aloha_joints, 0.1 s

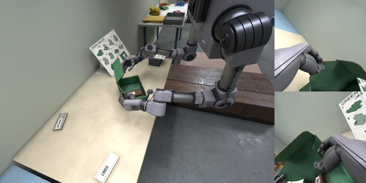R joints -8 12 116 64 -44 31, 487 -145 181, 22 94 -25, 97 -22 0, 32, tips 15 23 124, 23 70 126, 5 70 125, -13 70 121, -33 71 109. L joints -17 -9 120 48 -33 30, 477 108 183, 50 -86 -12, -86 -51 0, 0, tips 15 -41 124, 21 -54 125, 5 -52 125, -11 -50 121, -28 -49 109. Torso joints 494. Base. Camera 335 651 714, 8 -72 -68, -100 -4 -7
[-0.289, -0.160, 2.093, 0.840, -0.569, 0.528, 0.00, 0.015, -0.041, 0.124, 0.021, -0.054, 0.125, 0.005, -0.052, 0.125, -0.011, -0.050, 0.121, -0.028, -0.049, 0.109, -0.146, 0.210, 2.025, 1.124, -0.764, 0.545, 0.33, 0.015, 0.023, 0.124, 0.023, 0.070, 0.126, 0.005, 0.070, 0.125, -0.013, 0.070, 0.121, -0.033, 0.071, 0.109, 0.494, 0.000, 0.000, 0.000]

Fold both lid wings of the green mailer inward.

[-0.269, -0.157, 2.076, 0.812, -0.555, 0.565, 0.00, 0.020, -0.077, 0.104, 0.019, -0.034, 0.116, 0.005, -0.042, 0.120, -0.010, -0.046, 0.120, -0.029, -0.050, 0.109, -0.173, 0.179, 2.053, 1.073, -0.753, 0.563, 0.33, 0.015, 0.023, 0.124, 0.022, 0.070, 0.126, 0.005, 0.071, 0.125, -0.013, 0.070, 0.121, -0.033, 0.071, 0.109, 0.494, 0.000, 0.000, 0.000]
